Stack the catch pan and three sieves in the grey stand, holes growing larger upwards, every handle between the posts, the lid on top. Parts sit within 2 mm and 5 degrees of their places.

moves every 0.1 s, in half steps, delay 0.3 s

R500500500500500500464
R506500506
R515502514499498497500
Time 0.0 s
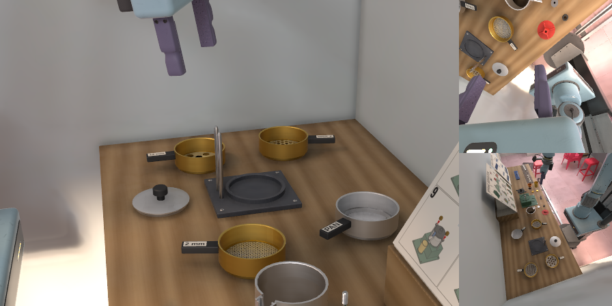C523 R487545418516599506464511407072e408485454

R528512527497492493500
R541522540493484489500
R552534549492478483500
R558546555491474480500
R559556553494472480500
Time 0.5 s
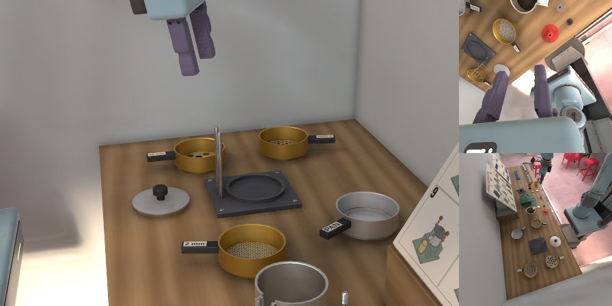C523 R493548424520598505471511405036e411486458

R559562556495472478500
R556566554495472478500
R555570556497472479500
R554572553498472477500
R553574552499472478500
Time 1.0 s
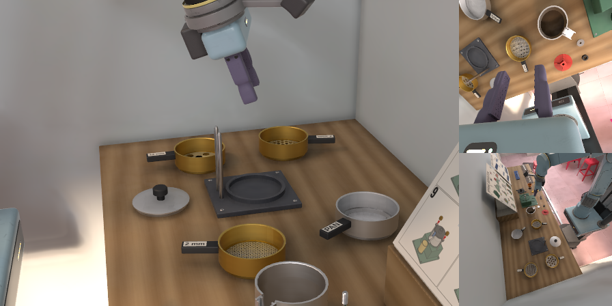C523 R508563439537593506497508400036e418489465

R550576552501472479500
R549576550501472479500
R546576547501472479500
R544574546503472480500
R541572544504472482500
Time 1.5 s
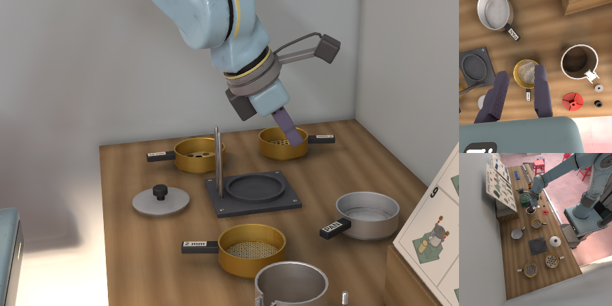C523 R523583453551584517524505403036e432495465

R538570540506474483500
R537570539506474483500
R536572541508472484500
R532570536508470484500
R524560527508474484500
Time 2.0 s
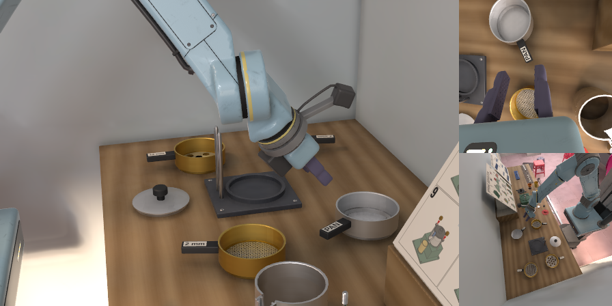C523 R533603465558575533548502412036e450506462

R516548520507480488500
R509534513507486493500
R504522505505492496500
R502510501
hold
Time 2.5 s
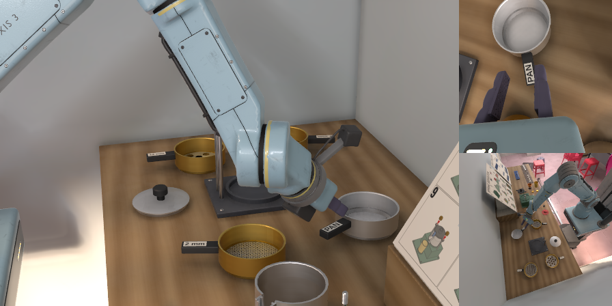C523 R539618472557565550565501424036e464519462

hold
R500502500
R500512500498500499500
R502524501
R502536501498500499500
R502542501
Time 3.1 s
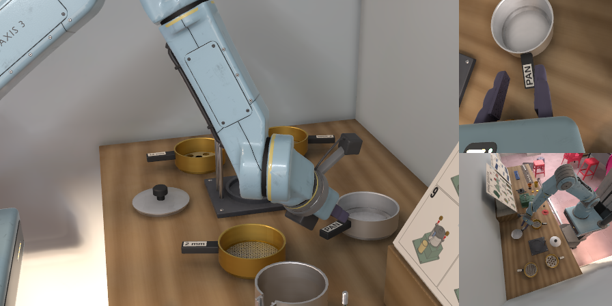C523 R539620472557565551566501425036e466521462

R502534501498500499500
R499522502498500499464
R494510506
R492504509
hold
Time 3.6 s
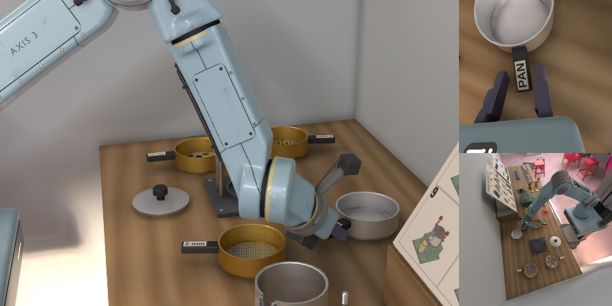C523 R540628473558565550566499425036e470527464

hold
hold
hold
hold
R499488502
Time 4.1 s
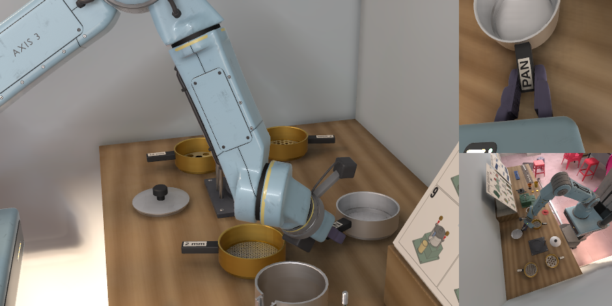C523 R539629474558565550566499425017e470527465

R499472502
R500448500
R498430499503502499500
R489424507503506499500
R477426518501510498500
R458434533500514500500
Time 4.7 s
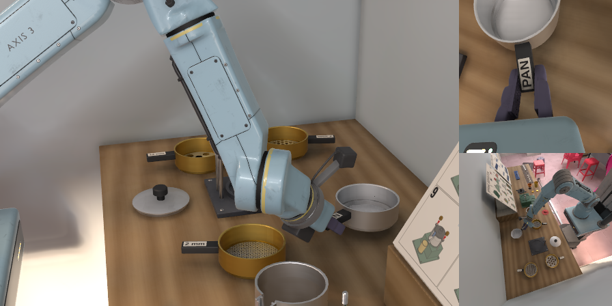C523 R539622474558565549566499425017e464520464

R441442546500518500500
R431448554501520498500
R427456556501520498500
R425464557500520500500
R423468558498518499500
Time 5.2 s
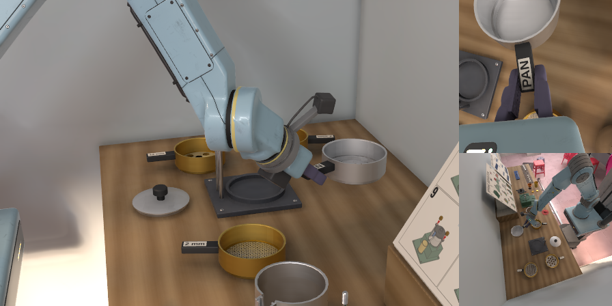C523 R528604482563565542555500417017e445504470

R428474554498518499500
R434478553500516500500
R441484548500514500500
R453492537499512497500
R461496532501512498500
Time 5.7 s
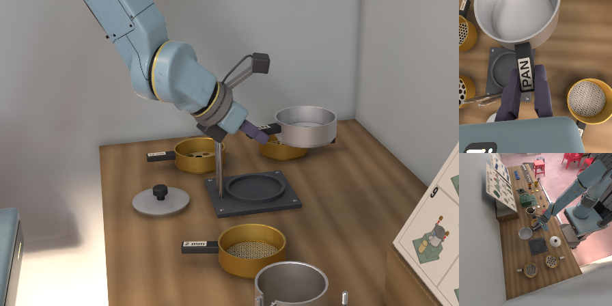C523 R507595497570565530539500408017e421496481

R463496533500510500500
R460502534500512500500
R457510535499514497500
R468514529499512497500
R483514515499508497500
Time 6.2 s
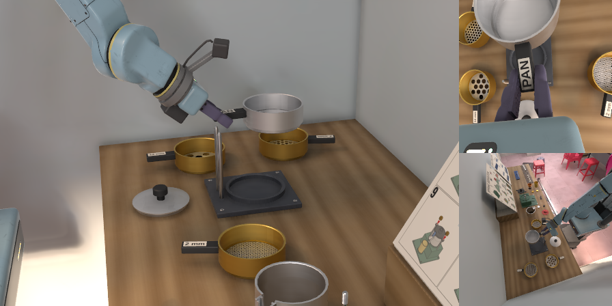C523 R495593507572565522529500404017e404498494

R495512504
hold
R500500500
hold
hold
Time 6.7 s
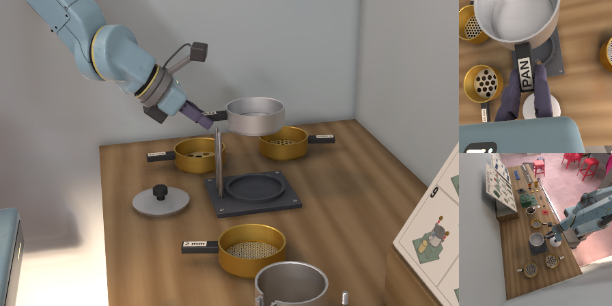C523 R489597512574565516521499402017e394505505

R500508500
R499520502503500499500e502520523
R499534502e503534537
R498546499e504548550
R500562500e506568565
R500572500e504588576
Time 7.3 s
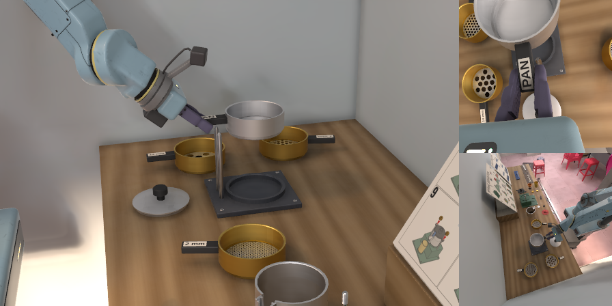C523 R489600512574565516521500402017e395509509

R500576500e499600577
R498570499e495602568
R498556499e492590554
R500538500e488572538
R500524500e489552526
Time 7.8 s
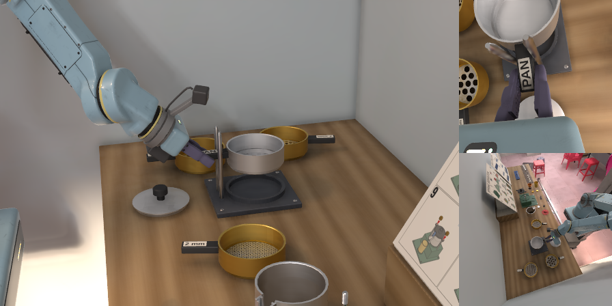C523 R489618512574565517521500402017e396532528

R500516500e489536517
Re494522510
R500502500
hold
hold
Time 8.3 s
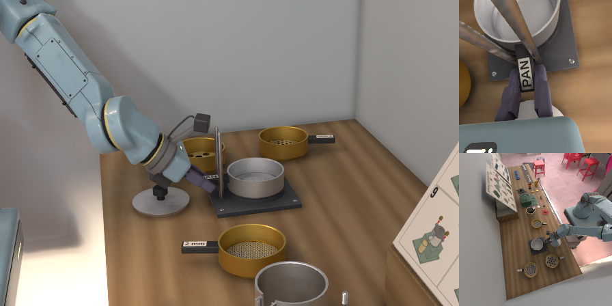C523 R489627512574565517522500402017e394545534

R500500500500500500518
hold
hold
hold
hold
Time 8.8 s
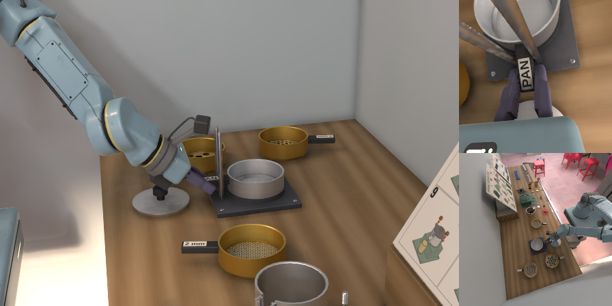C523 R489627512574565517522501402027e394545534

hold
R495490497e485502502
R490478494e474498500
R486464492500502500500e472476492
R487456487500506500487e479456480
R488448462500514500500
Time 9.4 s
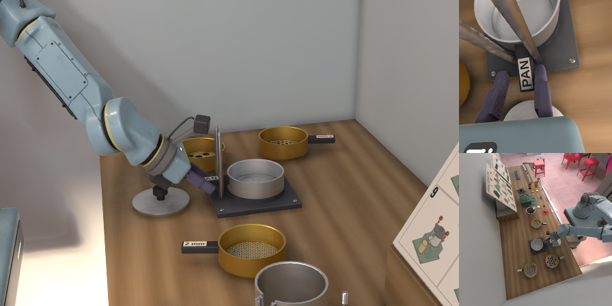C523 R488626512574565517522500402036e391545535

R493448436500522500500
R504456415500528500500
R517468405500530500500
R539482404499530502500
R557494408499530502500
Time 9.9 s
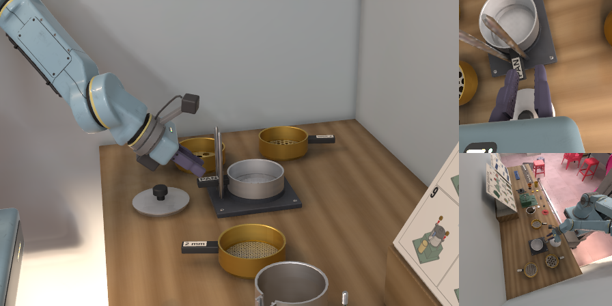C523 R485613501576565508510501400023e390531528

R573506425500530500500
R581514442500528500500
R573522463500526500500
R558528475500522500500
R534526491500514500500e535534508
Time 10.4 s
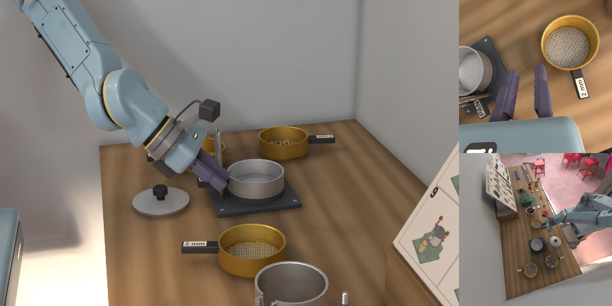C523 R500611478574565486481501402023e412530524

R517522496500508500500e516532512
Re504518509
hold
R500500500
hold
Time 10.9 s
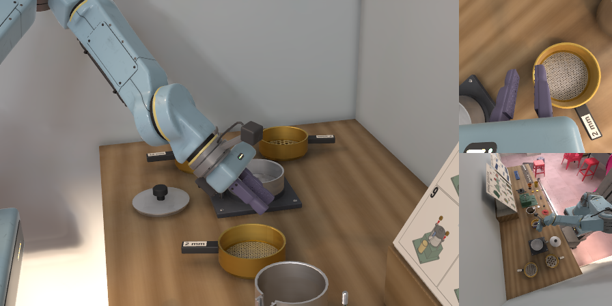C523 R511617473571566475467500406023e421537525

R500502500
R499512502
R499524502502500501500
R500536500
R500544500
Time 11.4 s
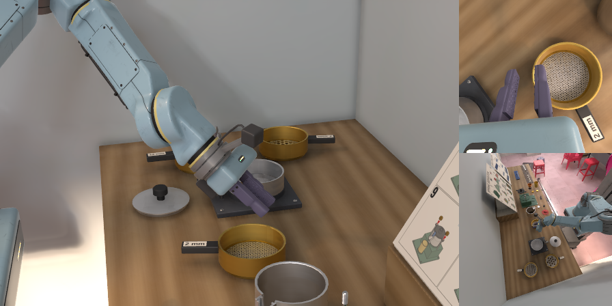C523 R511618473571566476467500406023e421538526

R499536502
R499522502500500500477
R502512504
R505504508e497510505
R501500506e495506504
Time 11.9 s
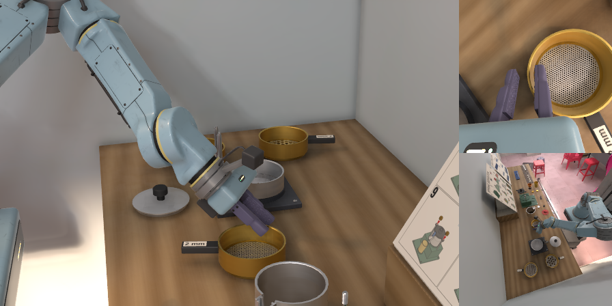C523 R511627474571566476467501406023e423548529

Re496502502
R500500500
hold
hold
hold
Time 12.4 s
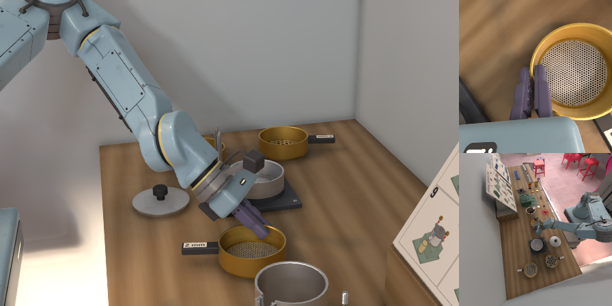C523 R511628475571566476467501406005e423549530

R500488500
R500474500
R500450500
R499426502
R497404501
R499394502
R501400503
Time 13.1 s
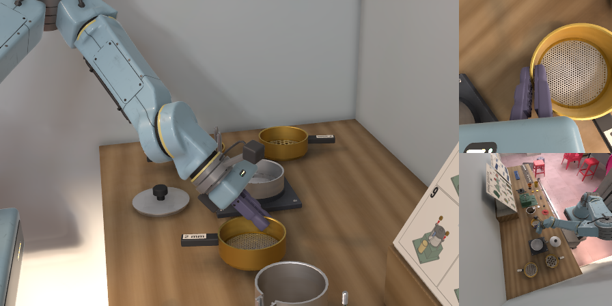C523 R511620475571566476467501406005e420537525

R501410510500498500500
R501426540500494500500
R502440572500490500500
R502460595499488502500
R501478607499486502500
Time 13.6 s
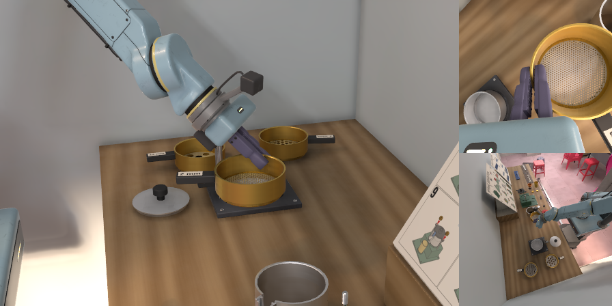C523 R511594476571566477468501405005e412510506

R502490614500488500500
R502498614500488500500
R504510611500488500500
R503518605500488500500
R501526593500488500500
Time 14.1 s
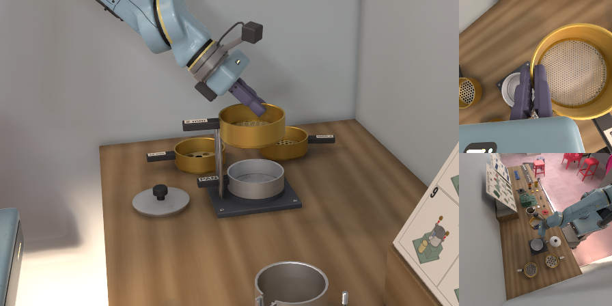C523 R511586504573567485479501402005e409505501

R500530571500490500500
R499530539500492500500
R498524518
R500512504
R500502500
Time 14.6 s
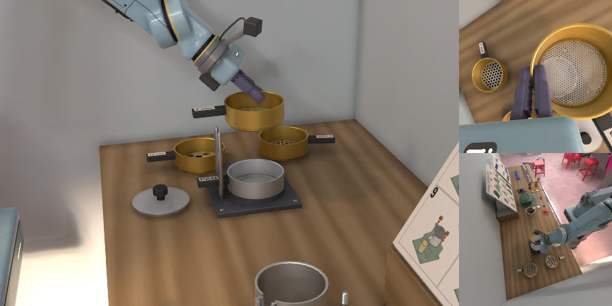C523 R511592528574567492489501401005e411512509

hold
hold
hold
R500506500497502501500
R501512498497504501500
R501524498497504501500
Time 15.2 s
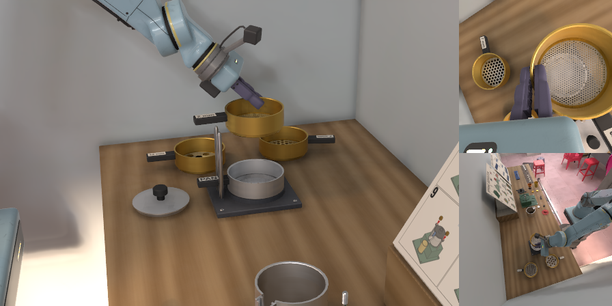C523 R511595529574567493490501401005e411513510

R500536500
R499552502
R500560500
R498558499
R498550499
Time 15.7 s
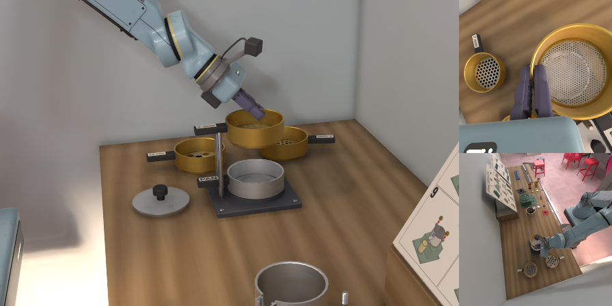C523 R511603529574567491487500401005e412520516

R497536501
R500526500
R500516500
R500512500
R500506500
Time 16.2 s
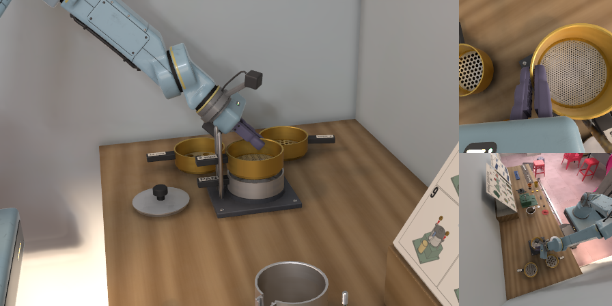C523 R511616530574567491488500401005e411530524

hold
hold
R500500500500500500517
hold
hold
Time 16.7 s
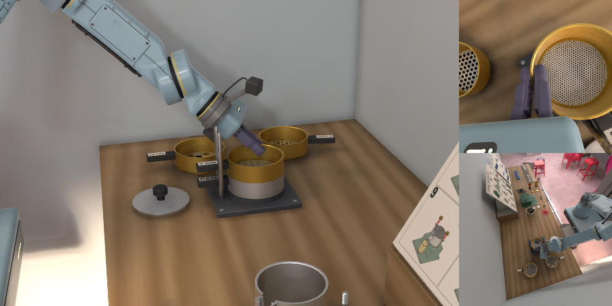C523 R511617530574567491488500401005e412532525

hold
hold
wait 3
R498488499
R499474497
R499464497500494500500
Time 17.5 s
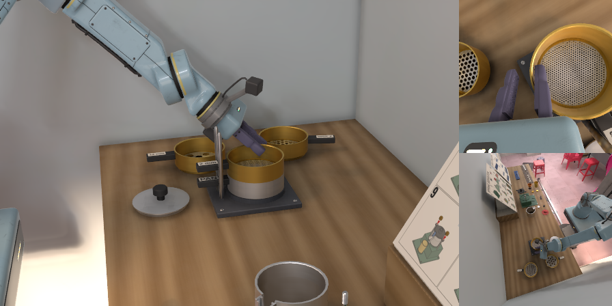C523 R511617529574567491488500401023e412532525

R502460501500486500500
R501466506500476500500
R503476511500468500500
R504482517500464500500
R503486518500464500500
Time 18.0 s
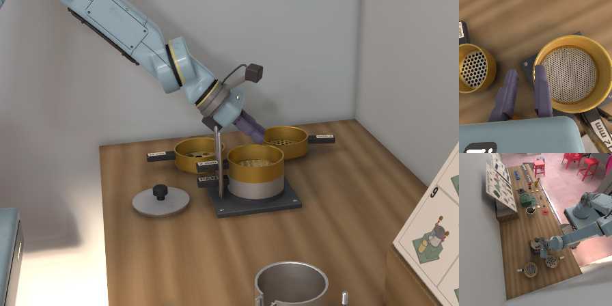C523 R511609530574567496495500400023e410524520

R504488519502462501500
R503490521503462499500
R505492522501462498500
R503496525501462498500
R506496525502464501500
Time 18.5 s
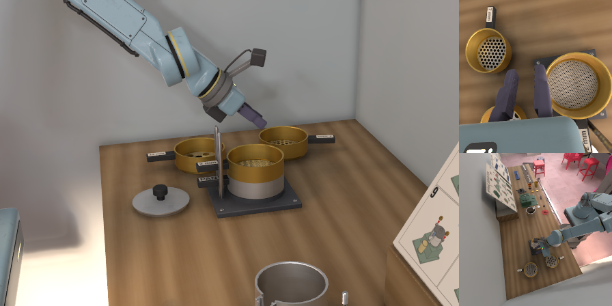C523 R512605534571567522529500404023e409524520

R504498524502462501500
R504500524503462499500
R503502525503462499500
R503502525502462501500
R504502524502462501500e539504487
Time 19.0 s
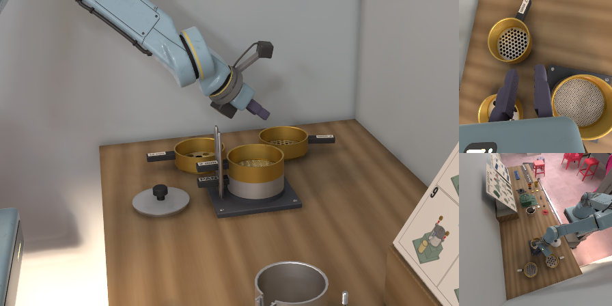C523 R513604541560566546561501420023e417524518

R503504525503462499500
R500506526503462499500
R502506523502464501500
R502508523502462501500
R502510523502462501500
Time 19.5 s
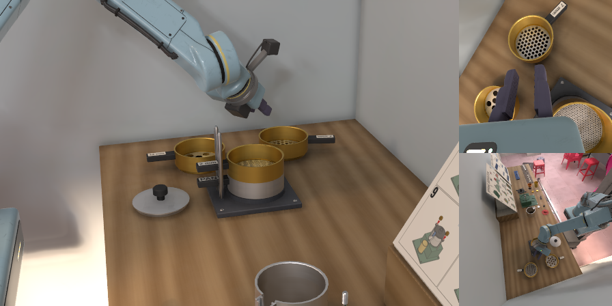C523 R513604548540564565585501447023e428525514

R502508523502462501500
R501508522503462499500
R500510519503462499500
R500512519502462501500
R501512517502464501500
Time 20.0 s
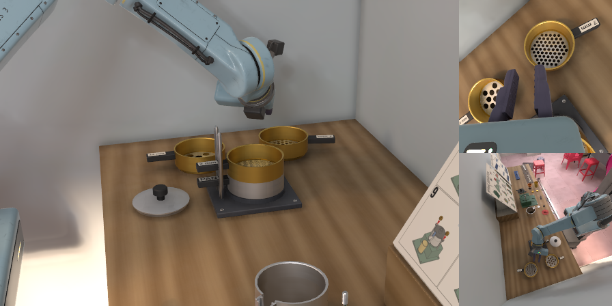C523 R514606554515564576598501480023e440530509

R501514517502462501500e541540490
R499514516502462501500e541544490
R499516513503462502500e542544486
R500514512503464502500e542546486
R499516509502464501500e541550488
